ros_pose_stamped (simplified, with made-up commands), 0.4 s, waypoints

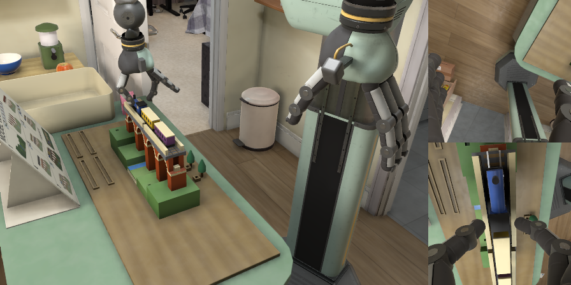R 381 -391 219, -5 1 -100, -94 34 5, 34, tips 0 -26 145, 23 100 131, 0 26 146, -23 101 131. L 563 253 444, 0 0 -100, 0 -100 0, 126, tips 0 76 145, 23 -74 147, 0 -74 147, -23 -74 147. Base. Camera 1055 432 729, -66 -54 -53, -65 76 2
right_pose: {position: {x: 0.3811, y: -0.3912, z: 0.2194}, orientation: {x: 0.576, y: -0.817, z: -0.018, w: 0.019}}
right_gripper: {position: 0.0343}
right_thumb: {thumb_x: 0.0000, thumb_y: -0.0265, thumb_z: 0.1448}
right_index: {index_x: 0.0230, index_y: 0.0998, index_z: 0.1314}
right_middle: {middle_x: 0.0000, middle_y: 0.0255, middle_z: 0.1463}
right_ring: {ring_x: -0.0230, ring_y: 0.1010, ring_z: 0.1307}
left_pose: {position: {x: 0.5627, y: 0.2527, z: 0.4440}, orientation: {x: -1.000, y: 0.000, z: 0.001, w: 0.001}}
left_gripper: {position: 0.1261}
left_thumb: {thumb_x: 0.0000, thumb_y: 0.0757, thumb_z: 0.1449}
left_index: {index_x: 0.0230, index_y: -0.0741, index_z: 0.1465}
left_middle: {middle_x: 0.0000, middle_y: -0.0741, middle_z: 0.1465}
left_ring: {ring_x: -0.0230, ring_y: -0.0741, ring_z: 0.1465}
base: {forward: 0.0000, left: 0.0000, turn_left: 0.000}

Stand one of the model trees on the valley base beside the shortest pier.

right_pose: {position: {x: 0.3684, y: -0.3485, z: 0.2435}, orientation: {x: 0.576, y: -0.817, z: -0.032, w: -0.003}}
right_gripper: {position: 0.0348}
right_thumb: {thumb_x: 0.0000, thumb_y: -0.0269, thumb_z: 0.1449}
right_index: {index_x: 0.0230, index_y: 0.1023, index_z: 0.1299}
right_ring: {ring_x: -0.0230, ring_y: 0.1030, ring_z: 0.1287}
left_pose: {position: {x: 0.5623, y: 0.2526, z: 0.4442}, orientation: {x: -1.000, y: 0.000, z: 0.001, w: 0.000}}
base: {forward: 0.0002, left: -0.0001, turn_left: 0.000}
